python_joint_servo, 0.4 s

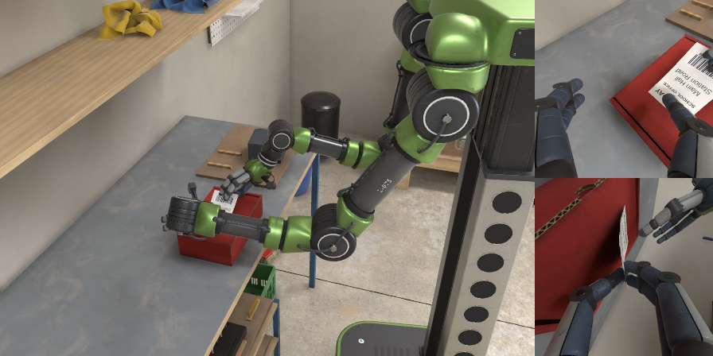R joints -10 -2 111 3 -81 -39, 585 -63 117, 70 57 -42, 14 47 87, 0, tips 0 -5 145, 12 7 146, -12 8 146. L joints 2 24 77 56 -107 24, 665 70 123, 50 -59 -64, -83 -54 -14, 110, tips 0 64 145, 12 -63 146, -12 -63 147. Torso joints 632. Base. Camera 265 1180 1026, 13 -82 -55, -99 -14 -2
right.servo_j([-0.176, -0.033, 1.938, 0.055, -1.421, -0.676])
right.gripper.move(0.000)
right.move_thumb(0.000, -0.005, 0.145)
right.move_index(0.012, 0.007, 0.146)
right.move_middle(-0.012, 0.008, 0.146)
left.servo_j([0.034, 0.420, 1.348, 0.975, -1.864, 0.416])
left.gripper.move(0.110)
left.move_thumb(0.000, 0.064, 0.145)
left.move_index(0.012, -0.063, 0.146)
left.move_middle(-0.012, -0.063, 0.147)
torso.move(0.632)
base.move(0.000, 0.000, 0.000)

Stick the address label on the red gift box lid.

right.servo_j([-0.236, -0.011, 1.911, -0.111, -1.481, -0.666])
right.move_thumb(0.000, 0.003, 0.142)
right.move_index(0.012, -0.001, 0.142)
right.move_middle(-0.012, 0.000, 0.142)
left.servo_j([-0.005, 0.424, 1.264, 0.934, -1.842, 0.304])
left.gripper.move(0.109)
